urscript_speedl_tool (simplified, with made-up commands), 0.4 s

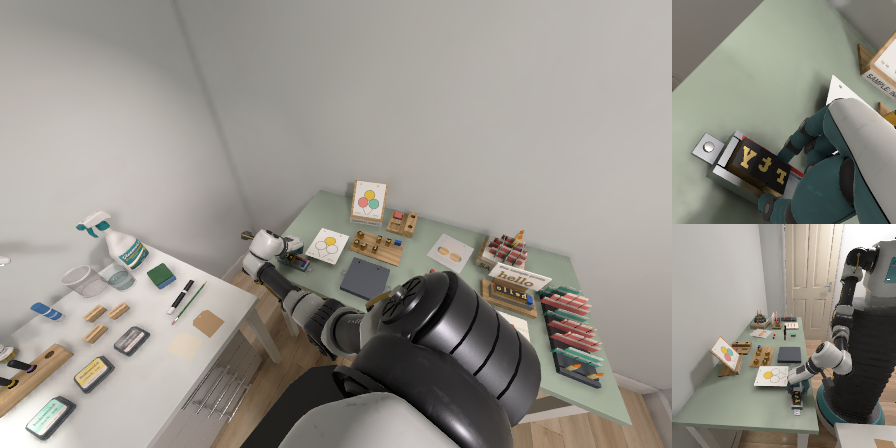R -173 697 532, 1 100 0, 41 0 91, 19, tips 16 22 124, 15 68 125, 6 45 62, -10 43 56, -22 42 50. Base. Head -51 44. Camera 1531, 0 70 72, 100 0 0

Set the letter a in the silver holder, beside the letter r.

speedl(in_tool([-0.004, 0.004, -0.039, 0.00, 0.00, -0.02]), a=5)
rq_move(201)
set_thumb([0.000, 0.000, 0.000])
set_index([0.000, 0.003, -0.001])
set_middle([0.000, -0.004, 0.017])
set_ring([0.000, -0.003, 0.010])
set_little([-0.001, -0.002, 0.007])
set_base([0.000, 0.000, 0.000])
set_head([0.00, 0.00])
